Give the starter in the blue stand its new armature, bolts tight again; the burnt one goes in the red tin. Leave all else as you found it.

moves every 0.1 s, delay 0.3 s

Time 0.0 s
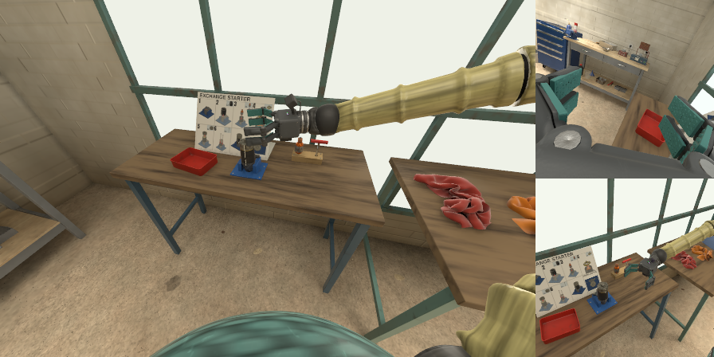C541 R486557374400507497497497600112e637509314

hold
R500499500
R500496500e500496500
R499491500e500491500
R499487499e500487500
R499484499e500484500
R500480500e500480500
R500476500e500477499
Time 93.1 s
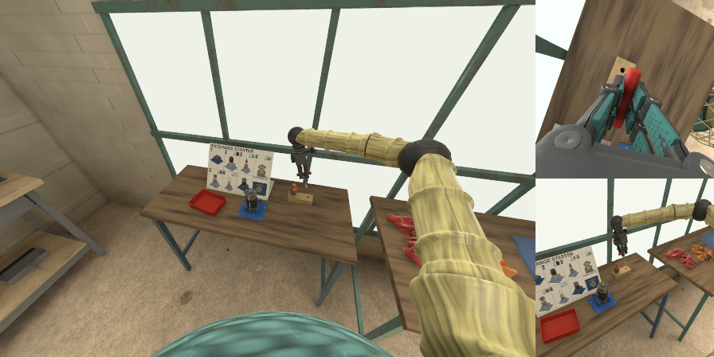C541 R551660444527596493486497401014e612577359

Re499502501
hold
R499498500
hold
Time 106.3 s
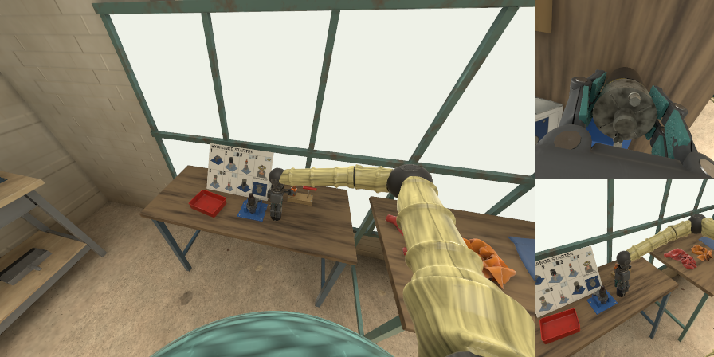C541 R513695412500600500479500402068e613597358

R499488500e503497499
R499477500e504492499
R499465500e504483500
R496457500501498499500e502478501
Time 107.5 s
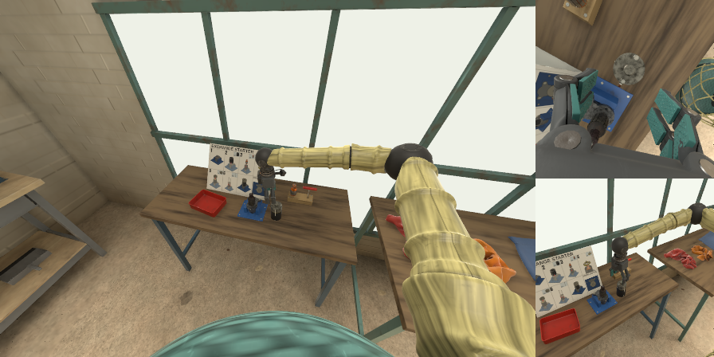C541 R503665412512599505502505400082e606581362

R475496499503485490500e466493509
R475500500503485491500e466494508
R475501500502485491500e465493507
R474502500502485491482e465495506
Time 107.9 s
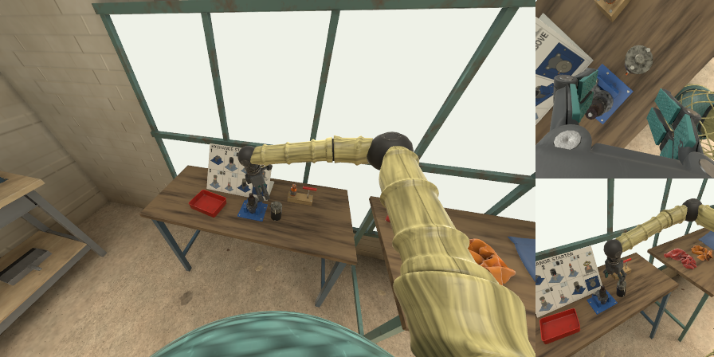C541 R493659411524596513525506403082e591574367

R473505499502485491500e465497505
R472509499502485492500e465498504
R472513499503486492500e465501503
R475516499503487493500e465507503
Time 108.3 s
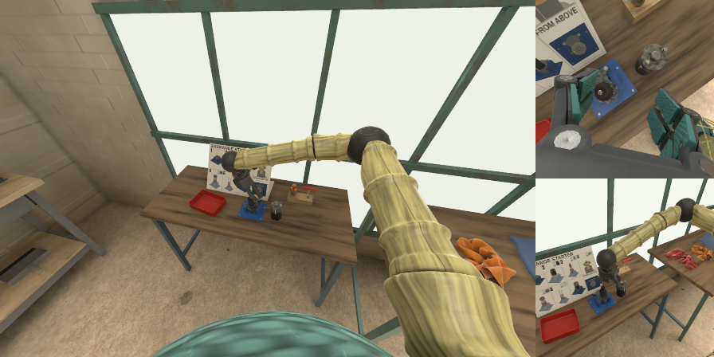C541 R482660411533592523547505412077e576571369

R480514500502491495500
R488510500501494497500
R494505499
hold
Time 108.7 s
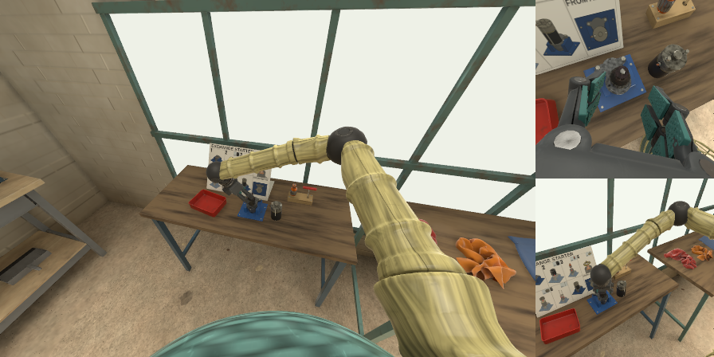C541 R471666411538587533564501423064e561573371

R500499500500500500500
hold
R501502500
R504507502
R507514506e505508500
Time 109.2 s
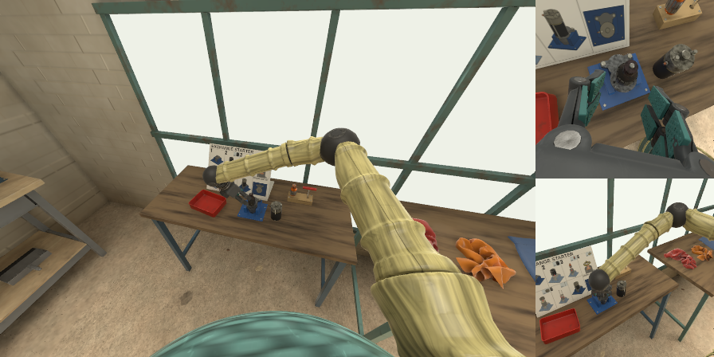C541 R468668411538586535567500426064e556573371

R509519509e505513501
R510522510e506514502
R510522509e506513500
R510523508
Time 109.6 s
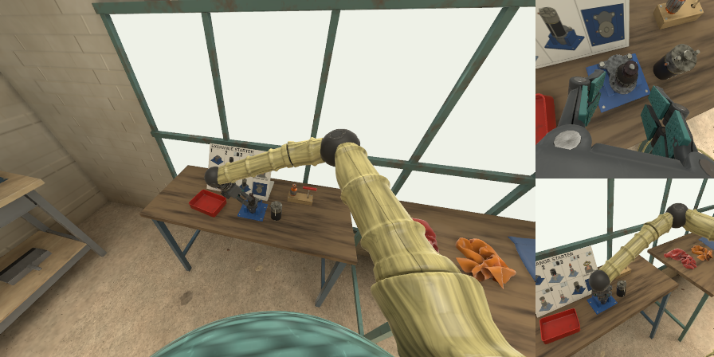C541 R470670412538586535567500426064e557574371

R508515508
R506512504
R502505501
R500501500
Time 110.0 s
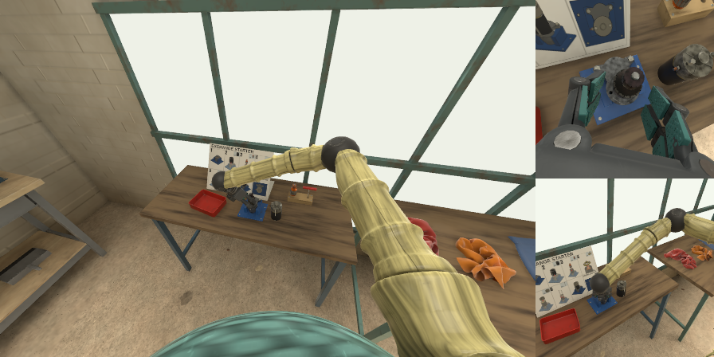C541 R474680417538586535567500426064e558581371

R500500500500500500460
R500500500500500500460
R500500500500500500460
R499499500500500500460
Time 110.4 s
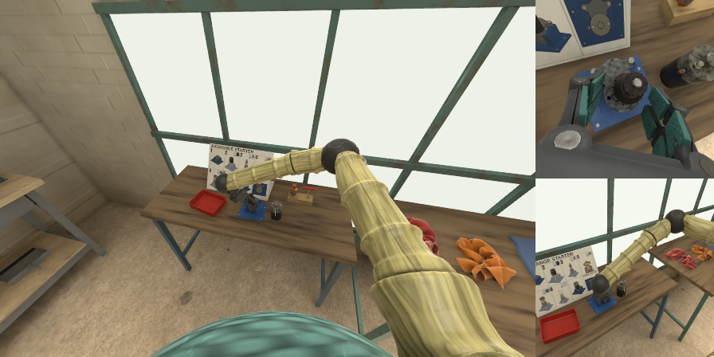C541 R476684418538586535567500426064e559582371

R500499500500500500490
R500499500500500500490
R500499500500500500490
hold
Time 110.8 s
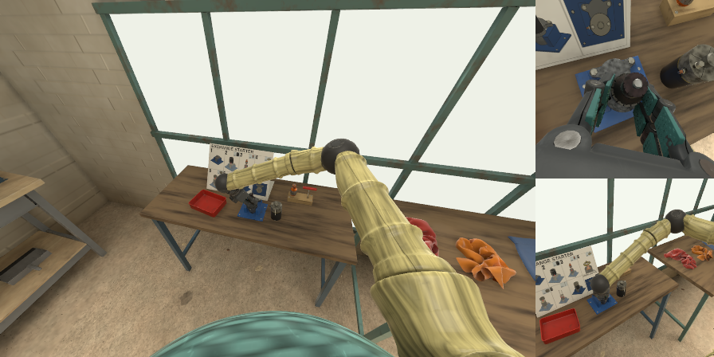C541 R476684418538586534567500426040e559582371

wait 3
R499489499e503497500
R499478499
R500470500
R499470500500501501500e507482499
R494476501500503503500e506490499
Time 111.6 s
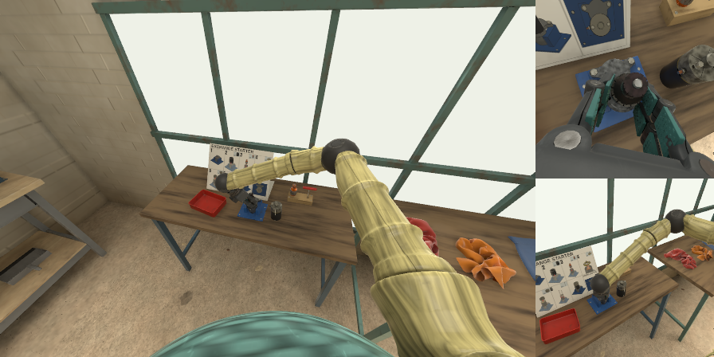C541 R476682418538586534567500426040e559582371

R490488501499505506500e502500500
R485496503499507510500e504507500
R482499503499509513500
R480500502498511514500
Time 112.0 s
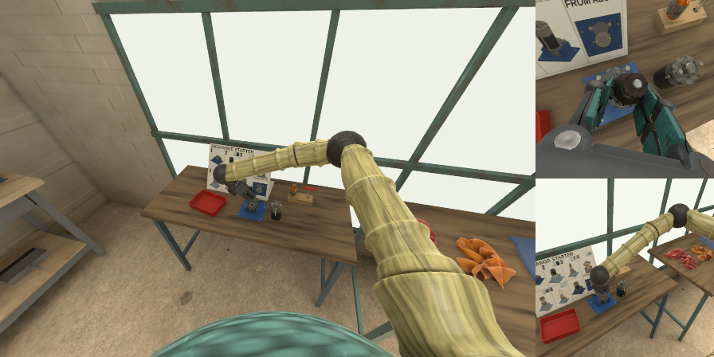C541 R475671418537587533565501424040e562575371

R478500504498511515500
R478501504498511515500
R478500503498511515500e504518500
R478499503498511515500
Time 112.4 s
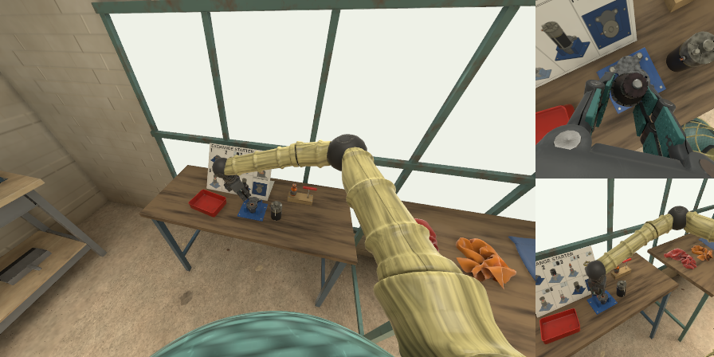C541 R467670419525593527554510416040e563579371

R479500503498511515500
R479500504499511515500
R479500504499511515500e504517499
R478500503498511515500e505519498
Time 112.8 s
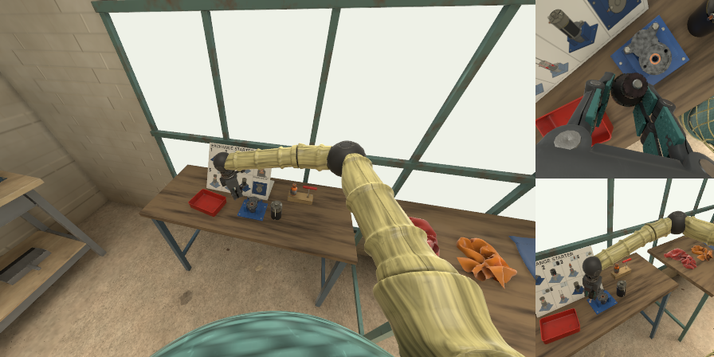C541 R458670421507598520536516408040e564585371

R478500504498511516500e505518498
R479501504498511515500e504516498
R479500504498511515500e503517498
R477501503499511515500e503519497
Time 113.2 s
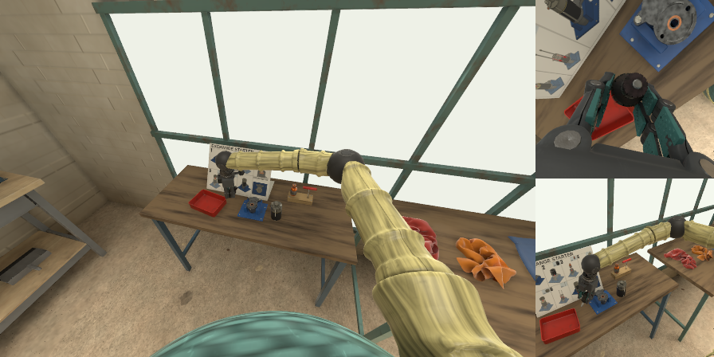C541 R448671422489598517516519403040e565593370

R476503503499511516500
R474506504498511516500
R473509504498511515500
R470512505498511515500e491527495
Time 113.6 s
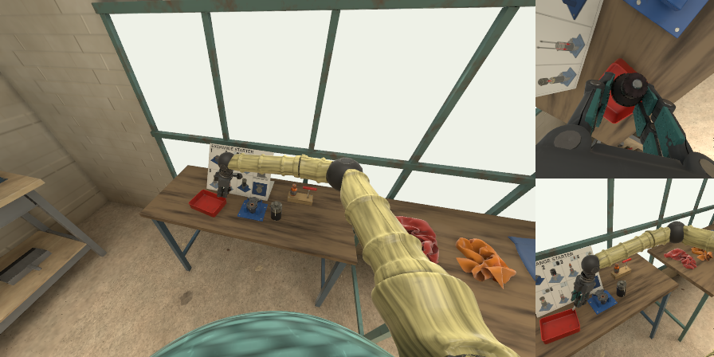C541 R439672424470594517496517402040e567600369

R469515505498511515500e488531494
R469517505499510515500e487530493
R470517505499509514500e486527493
R477514504499508511500e487522494
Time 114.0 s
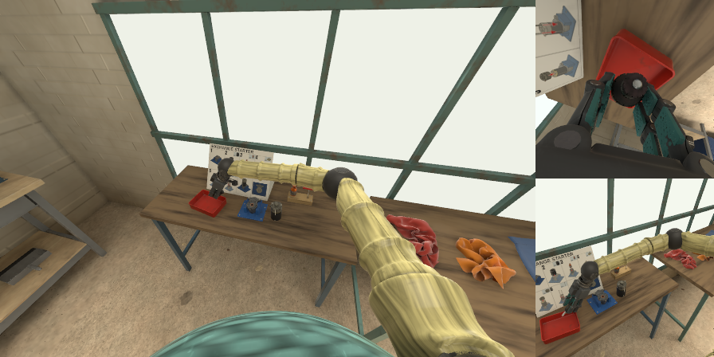C541 R427676427453586520476510403040e564610368

R484510502500505507500
R492504500
R498501499500501501500
R500498500
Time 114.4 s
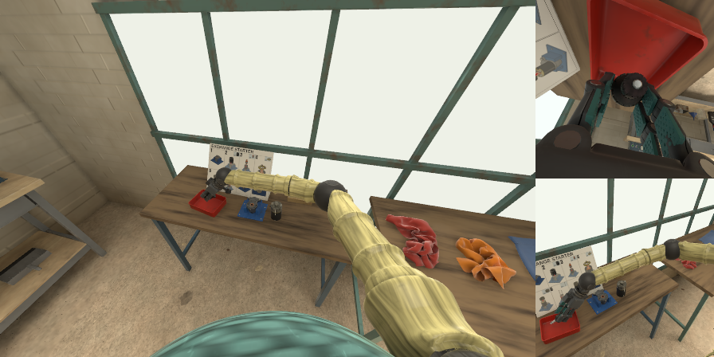C541 R415684429441576525462501408040e558621365

hold
R500500499
R500506499
R500513499
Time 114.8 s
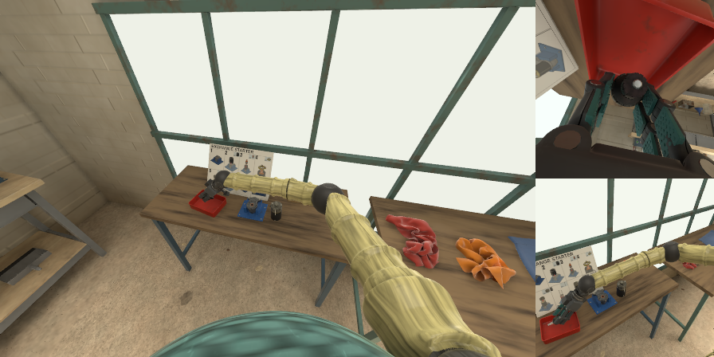C541 R413685429439574527460500409040e556623364

R500520499e497512496
R500523499e496515495
R500520499
R500513500
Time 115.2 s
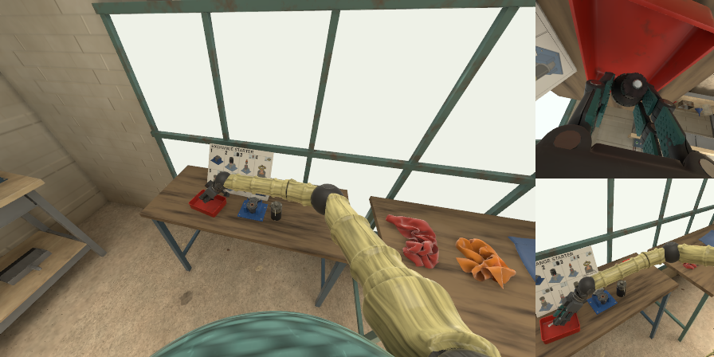C541 R413688429439575527460500409040e556624364

R500509499
R500507499
hold
hold
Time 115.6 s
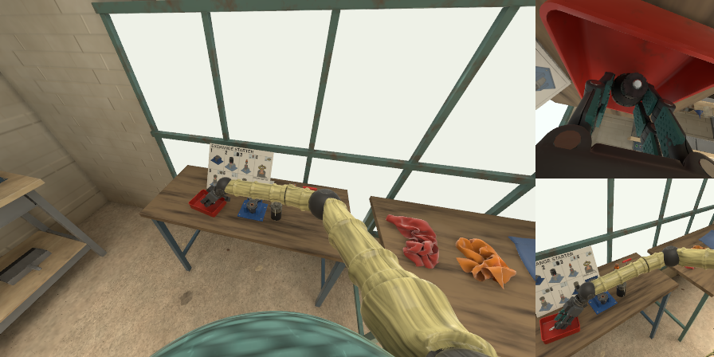C541 R413697429439574527460500409040e554629362

hold
hold
hold
R501499499
hold
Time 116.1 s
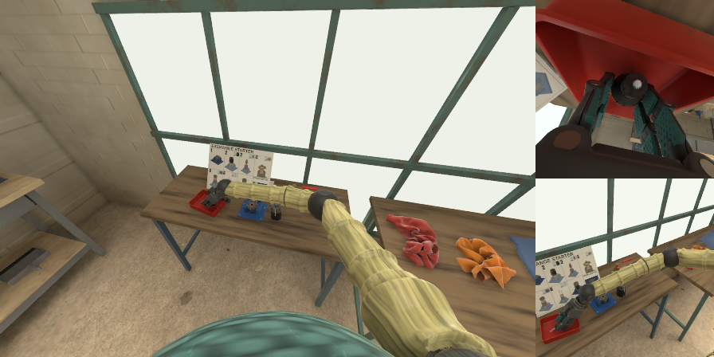C541 R413699429439575527460500409040e554630362

R501499500
hold
hold
R500500499500500500514
hold
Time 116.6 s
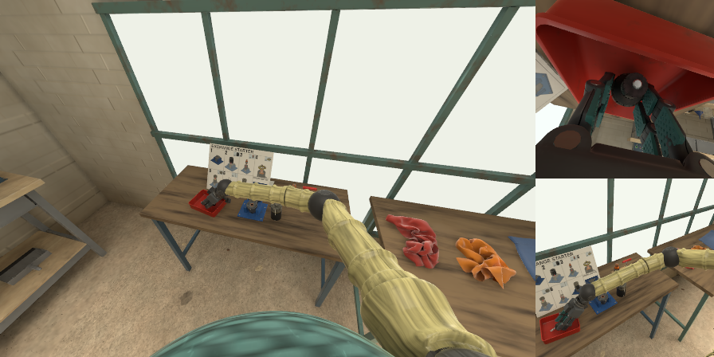C541 R413699429439575527460500409040e554630362

hold
R500500500
R500498500
R503490498
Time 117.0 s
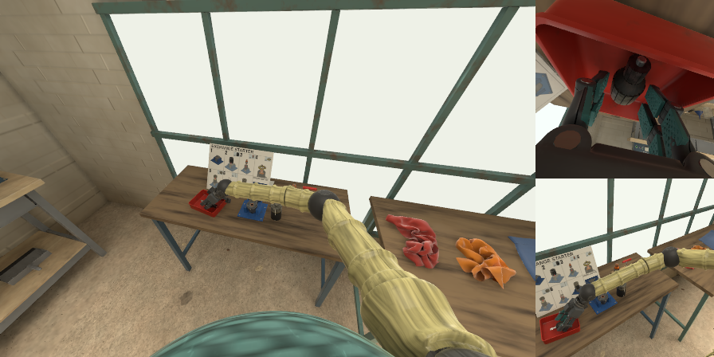C541 R413699429439574527460500409054e554630362

R507480496e513492503
R513467495501499499500e520486505
R519460496501497497500e524478507
R523463500501494493500e519471509
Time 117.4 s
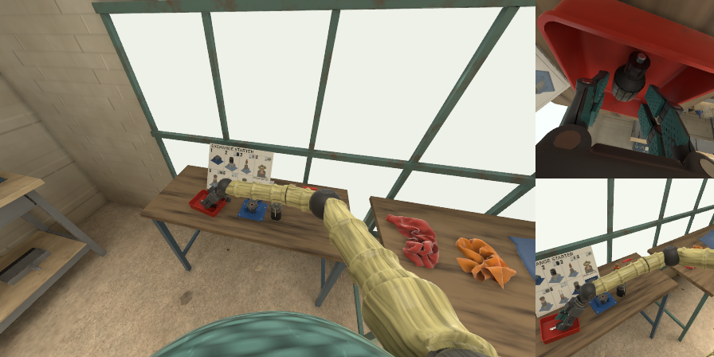C541 R415696429439575527460500409054e555628362

R526472503501491489500e513469509
R528476505501489486500e511470507
R532478506501488485500
R535480505502487485500
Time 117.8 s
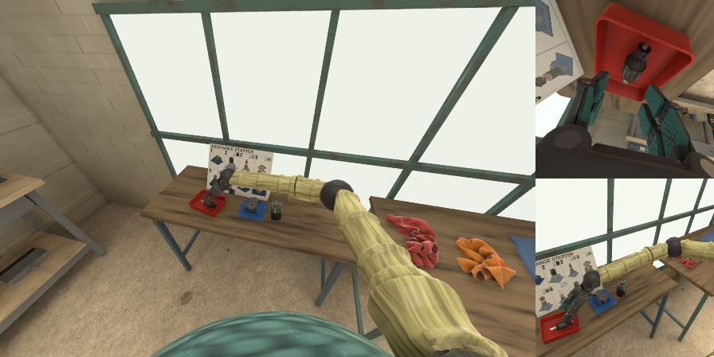C541 R423681428443578525465505406054e564620365

R538483505502487485500e512473504
R541488505502488485500e514479502
R543492504502488484500e515479501
R547495504502488484500e516479501
